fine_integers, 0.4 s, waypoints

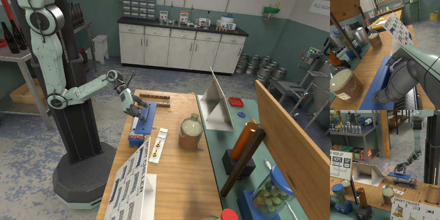R 391 326 184, 45 65 -61, 81 -59 -3, 57, tips 20 4 149, 19 106 150, 8 54 76, -13 52 68. Base. Camera 1025 3 757, -65 46 -61, 52 85 9
39128,32616,18384,-22365,-11152,-10756,5702,2004,380,14897,1906,10597,14988,816,5386,7584,-1334,5217,6759,0,0,0

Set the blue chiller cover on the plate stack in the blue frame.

32863,31247,16074,-22488,-12327,-10121,4121,2365,3889,14591,2259,7114,14596,818,5305,7636,-1333,5226,6761,3,0,1
